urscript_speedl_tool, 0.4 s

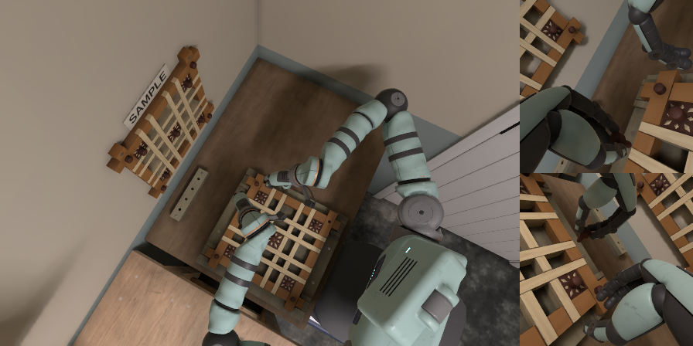R 61 989 246, 3 100 0, -98 3 20, 25, tips 13 21 105, 18 58 105, 4 58 106. L -46 994 188, -4 100 4, 53 6 -85, 10, tips 12 -25 104, 18 -49 105, 3 -46 105. Base. Camera 1091, 0 96 28, 100 0 0

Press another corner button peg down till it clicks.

speedl(in_tool([-0.223, 0.080, -0.014, -0.04, 0.02, 0.47]), a=5) # right
rq_move(177) # right
set_thumb([0.000, 0.000, 0.000]) # right
set_index([0.000, 0.000, 0.000]) # right
set_middle([0.000, 0.000, 0.000]) # right
speedl(in_tool([0.183, 0.155, -0.008, 0.01, 0.02, 0.37]), a=5) # left
rq_move(234) # left
set_thumb([0.000, 0.000, 0.000]) # left
set_index([0.000, 0.000, 0.000]) # left
set_middle([0.000, 0.000, 0.000]) # left
set_base([0.000, 0.000, 0.000])
